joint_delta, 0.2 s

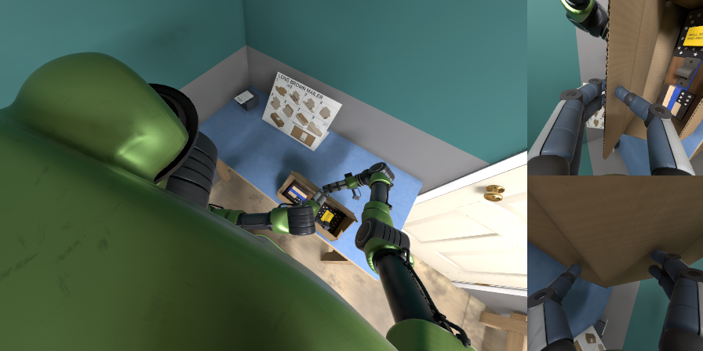R joints -9 36 38 30 -89 -145, 509 5 983, -73 60 -33, -41 1 91, 97, tips 0 -58 145, 12 57 147, -12 56 147. L joints -54 -18 134 -19 -99 44, 397 12 1124, 90 -6 -43, -43 3 -90, 0, tips 0 8 144, 12 -8 147, -12 -8 146. Torso joints 794. Base. Camera 82 39 1778, 33 28 -90, 64 -77 0

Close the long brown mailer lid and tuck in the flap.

R500489520501494509499t500500500i500499500m500500500 L412430448347671625500t500479487i500520490m500518491 B500500500
